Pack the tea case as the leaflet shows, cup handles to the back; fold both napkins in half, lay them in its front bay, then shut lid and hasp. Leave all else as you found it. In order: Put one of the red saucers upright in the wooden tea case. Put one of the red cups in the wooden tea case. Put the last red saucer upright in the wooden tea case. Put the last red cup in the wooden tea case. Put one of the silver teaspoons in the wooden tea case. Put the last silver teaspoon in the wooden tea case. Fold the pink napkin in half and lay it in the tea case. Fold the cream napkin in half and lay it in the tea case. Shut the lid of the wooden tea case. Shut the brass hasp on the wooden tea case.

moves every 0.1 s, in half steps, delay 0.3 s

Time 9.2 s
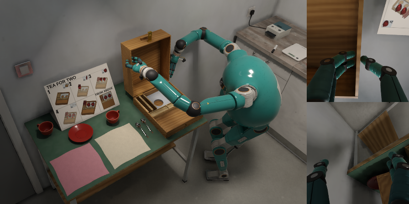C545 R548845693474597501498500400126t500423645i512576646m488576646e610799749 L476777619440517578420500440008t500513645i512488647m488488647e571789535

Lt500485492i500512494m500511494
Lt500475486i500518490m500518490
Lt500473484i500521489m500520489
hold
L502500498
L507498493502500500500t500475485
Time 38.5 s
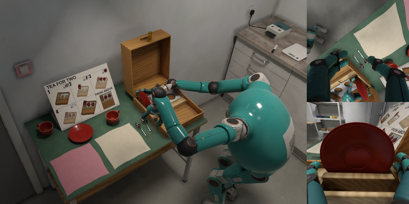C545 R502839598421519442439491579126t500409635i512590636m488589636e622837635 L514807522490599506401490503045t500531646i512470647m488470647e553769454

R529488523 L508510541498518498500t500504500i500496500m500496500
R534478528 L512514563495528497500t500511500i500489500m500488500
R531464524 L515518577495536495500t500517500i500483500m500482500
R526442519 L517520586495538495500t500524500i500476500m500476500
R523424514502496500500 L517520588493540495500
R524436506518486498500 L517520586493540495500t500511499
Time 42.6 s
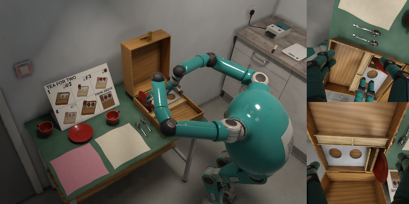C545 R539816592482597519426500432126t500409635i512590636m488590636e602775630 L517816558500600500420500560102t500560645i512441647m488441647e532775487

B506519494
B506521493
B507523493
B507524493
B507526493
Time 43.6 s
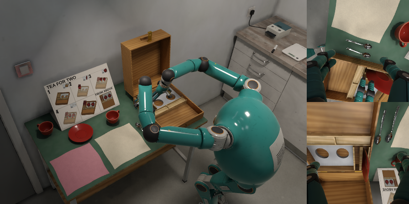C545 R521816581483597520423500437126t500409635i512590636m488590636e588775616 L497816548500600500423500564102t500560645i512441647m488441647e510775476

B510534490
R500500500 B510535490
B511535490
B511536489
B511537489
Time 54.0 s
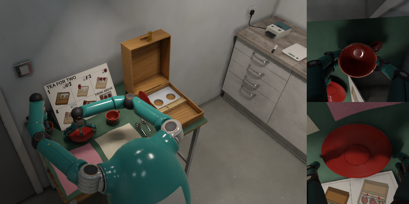C545 R407854539490597524407500463126t500409635i512590636m488590636e482795550 L354847540500600500449500586074t500547645i512457647m488455646e380790470

R500510502
R502510502
R502512500
R500512500
R500510500
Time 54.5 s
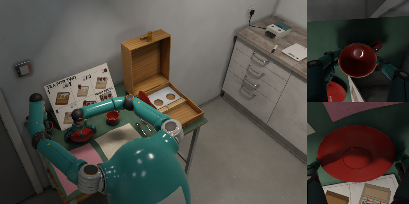C545 R407857539490597524407500463126t500409635i512590636m488590636e483797550 L354847540500600500449500586074t500547645i512457647m488455646e380790470

R500512500
R500500500
hold
hold
hold
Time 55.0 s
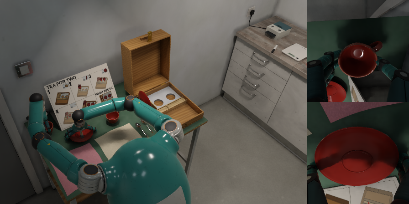C545 R407858539490597523407499463126t500408635i512590636m488590636e483798550 L354848540500600500449500586074t500547645i512458647m488455646e380790470

hold
Ri500499501
R500500500
R500494500
R500490500t500505504i500496504m500497503
R500492500t500506504i500495504m500496503
Rt500506504i500494504m500495504
Rt500506504i500492505m500494504
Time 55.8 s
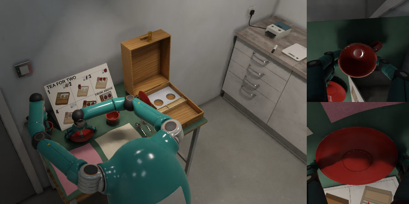C545 R407857539490597524407500463126t500409635i512590636m488590636e483797550 L354847540500600500449500586074t500547645i512458647m488455646e380790470

Ri500493504m500495504
Rt500499499m500494503
Ri500493504m500494504
Rt500504502i500497501m500496501
Rt500512506i500493503m500494503
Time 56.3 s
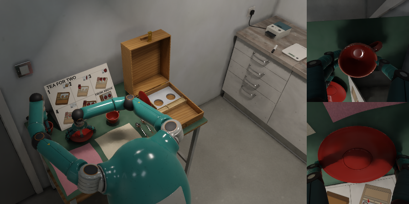C545 R407856539490597524407500463126t500415640i512583642m488583642e483797550 L354847540500600500449500586074t500547645i512458647m488455646e380790470

Rt500519509i500489504m500490504
Rt500519508i500487505m500488505
Ri500487505m500486505
Ri500487505
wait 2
R500490500 L500488500
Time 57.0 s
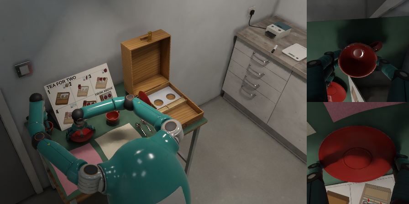C545 R407856539490597524407500463126t500417641i512580643m488581643e483797550 L354847540500600500449500586074t500547645i512458647m488455646e380790470

R500476500 L500474500
R498462500 L500462500
R500452498 L501456496
R502442498491506504500 L502446477
R503438495477514509500 L502440457502498502500
R505438493463522511500 L503442432504496501500
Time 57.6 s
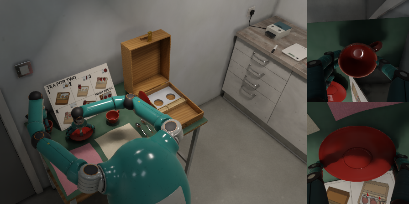C545 R407850540490597524407500463126t500418641i512580643m488580643e483793550 L354842540500600500449500586074t500547645i512458647m488455646e380786469

R504440491454528513500 L505450413504496501500
R505444493450532516500e539504531 L506456405502496502500
R506448491449532518500e543512532 L507458403502496502500
R506448491448532516500e544524528 L508456405502494502500
R506448491448530516500e544526526 L506454407504494501500
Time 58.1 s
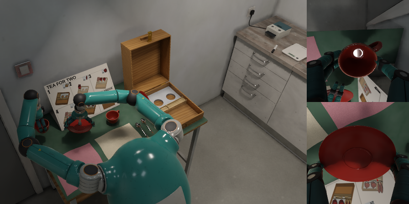C545 R408834537482598496403482484126t500418641i512580643m488580643e490791557 L354827523498600503446496584073t500547645i512458647m488455646e369780446

R506448491448530516500 L504456405504496501500
R506448491450532516500 L504456405502496502500
R508448488451532518500 L506456407502496502500
R508448488449530518500 L505458413502496502500
R506450491448530516500 L505466432502496500500
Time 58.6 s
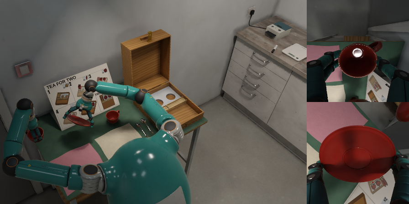C545 R409819533461583460409469526126t500417641i512580643m488580643e502799564 L356814497494600507443491581073t500547645i512458647m488455646e366773418

R506452489448530516500 L503478453502498500500
R506450489451530518500 L501488475
R506450489452530518500
R506460491462524514500
R505472493473516509500e524520499
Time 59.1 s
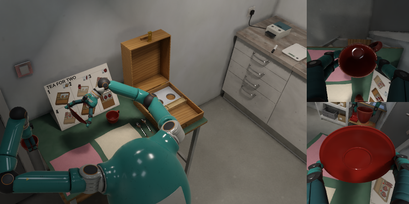C545 R410804529435549443427478565126t500418641i512580643m488580643e515812566 L357805479493599510440488579073t500547645i512458647m488455646e370769401

R501486496487508505500e512508500
Re504502499
R500500498498498500500
hold
hold
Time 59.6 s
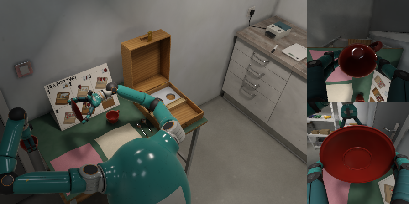C545 R411796527422529445440491580126t500418641i512580643m488580643e521817566 L357805478493599510441488580073t500547645i512458647m488455646e370769402

hold
B500499500
B499496500
B499493500
B498490500
B498488500
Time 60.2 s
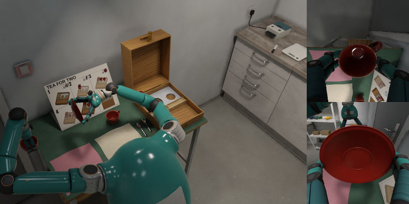C545 R411796527422528444440492579126t500418641i512580643m488580643e521817566 L358805478493599510441488580073t500547645i512458647m488455646e371769402

B497486500
B497483500
B497480500
L502498500 B496478501
B496476501
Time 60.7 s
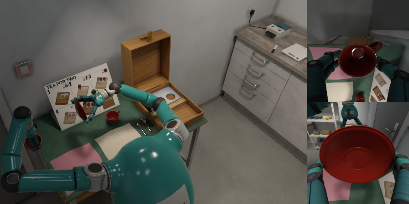C545 R417796530422528444440492579126t500418641i512580643m488580643e528817570 L363805481493599510441488580073t500547645i512458647m488455646e377769405

R502498500 B495474500
B495472500
B495470500
B494468500
B494467500
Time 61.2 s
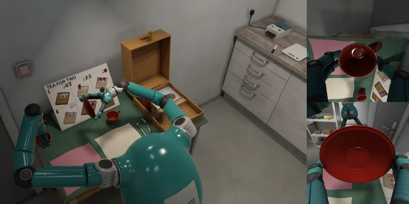C545 R429796536422528444439492579126t500418641i512580643m488580643e540817576 L375805487493599510440488579073t500547645i512458647m488455646e390769411

B494465501
B494464501
B493463500
B493463500
B493462500
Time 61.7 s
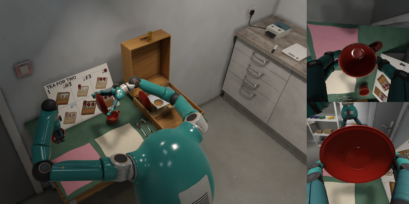C545 R445796544422528443439491579126t500418641i512580643m488580643e557817585 L392805495493599510440488579073t500547645i512458647m488455646e407769420

B493461501
B493461501
B493461500
B493461500
B494462500
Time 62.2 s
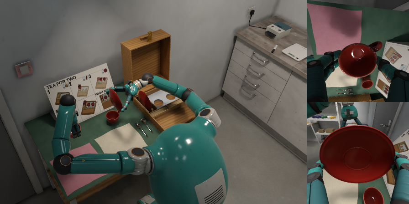C545 R465796554423528443439492579126t500418641i512580643m488580643e576817595 L411805505493599510440488579073t500547645i512458647m488455646e426769429

B494462500
B493463501
B493464501
B494464500
B494465500
